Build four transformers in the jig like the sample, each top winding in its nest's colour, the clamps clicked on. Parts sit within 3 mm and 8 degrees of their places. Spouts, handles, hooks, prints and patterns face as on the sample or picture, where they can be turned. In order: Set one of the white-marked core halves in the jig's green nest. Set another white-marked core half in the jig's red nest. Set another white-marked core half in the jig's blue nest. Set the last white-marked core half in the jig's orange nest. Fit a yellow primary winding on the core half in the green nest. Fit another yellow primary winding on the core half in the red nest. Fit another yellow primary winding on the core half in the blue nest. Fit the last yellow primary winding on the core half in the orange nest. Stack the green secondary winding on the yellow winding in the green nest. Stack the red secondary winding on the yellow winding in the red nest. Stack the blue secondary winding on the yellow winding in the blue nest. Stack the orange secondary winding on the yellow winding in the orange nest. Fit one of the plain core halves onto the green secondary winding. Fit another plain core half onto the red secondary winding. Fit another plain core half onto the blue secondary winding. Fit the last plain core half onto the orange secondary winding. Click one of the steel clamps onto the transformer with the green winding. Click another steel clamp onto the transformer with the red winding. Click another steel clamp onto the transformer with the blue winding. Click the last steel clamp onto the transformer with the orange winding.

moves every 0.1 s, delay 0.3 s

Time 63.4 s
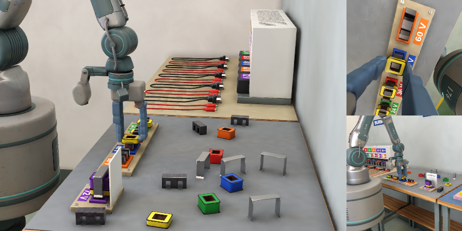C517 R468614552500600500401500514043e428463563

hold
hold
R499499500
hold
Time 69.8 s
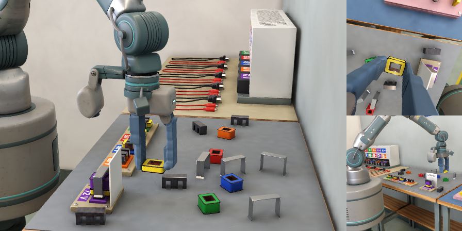C517 R486592473500600500403500524042e428474532

R480498555
R479498556500498501500
R479499556501497501500
R480504555501497500500
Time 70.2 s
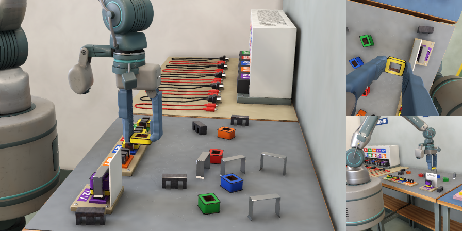C517 R479589491501600500402501521042e421466542

R481510553501498500500
R483523547501498500500
R486533538501497500500
R491538524
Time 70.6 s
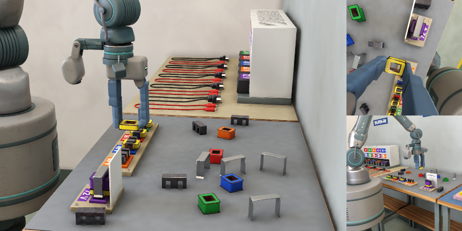C517 R470590516500600499402500517042e413458556

R495535513501498500500
R497526505
R498516502
hold
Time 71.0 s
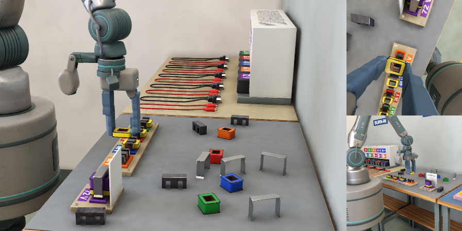C517 R465603529500600500401500514042e419461555

R499501501
hold
hold
R499498500
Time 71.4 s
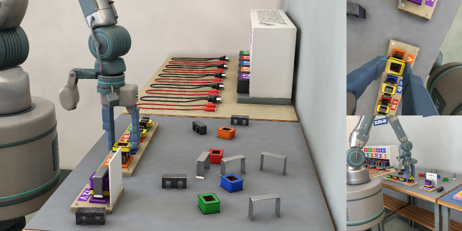C517 R465609530500600501401500514042e422463553

hold
hold
hold
hold
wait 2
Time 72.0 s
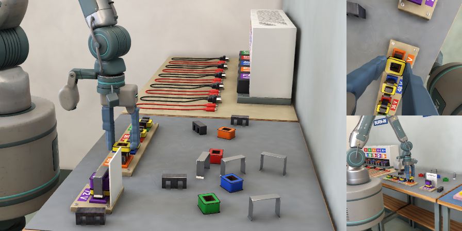C517 R465609530500600500401500514042e422463553

R499502501
R499505501
R499508501
R499509501
R499510501
R499509501
R499506500
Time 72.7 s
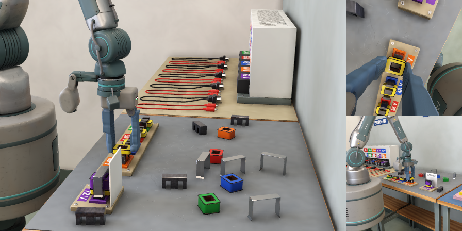C517 R465612530500600500401500514042e425464552

R499504500
hold
hold
R499500501500500500511
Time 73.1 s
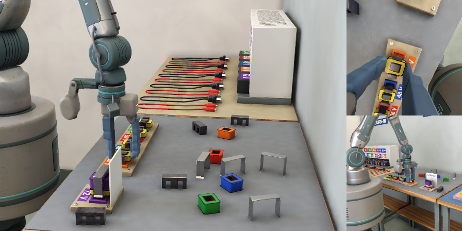C517 R465616530500600500401500514042e427466551

hold
hold
hold
hold
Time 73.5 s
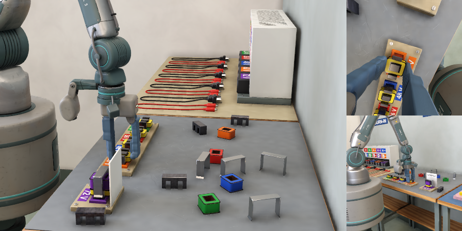C517 R465616530500600500401500514044e427466551

R498497501
R497494501500501500500
R498487500500502500500
R501480498500504500503
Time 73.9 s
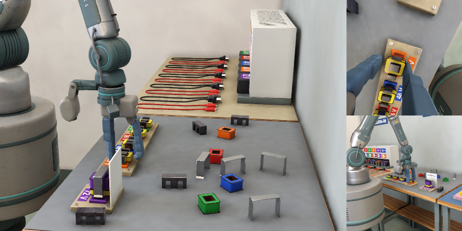C517 R465616530500600500401500514053e428466551

R511475489500510500500
R522475480500516500500
R530483472500520500500
R533492469500521500500
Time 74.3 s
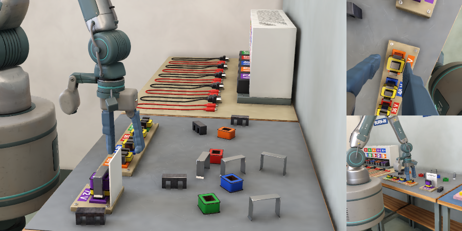C517 R466609528500600500402500520056e423463553

R534498467500521500500
R535499467500521499500
R535498468499521499500
R535498468499521499500
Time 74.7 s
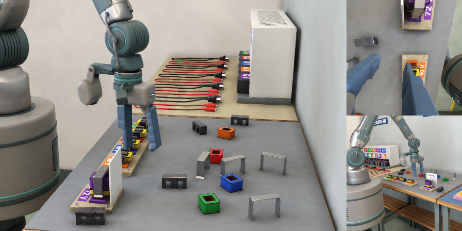C517 R479605516499600501412499547056e428467548

R535498468499521499500
R534499467500521499500
R534498467500520499500
R535499467499520499500
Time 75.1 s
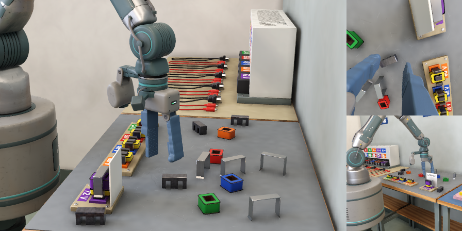C517 R492605505499600500427499568056e434472543

R535501468499520499500
R533505470499520499500
R527510474500518499500
R521514480500515499500
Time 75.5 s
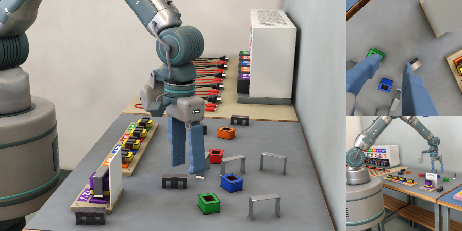C517 R509605490499600500452500588056e444485534

R512515489499509499500
R505512495499504499500
R500506500
hold
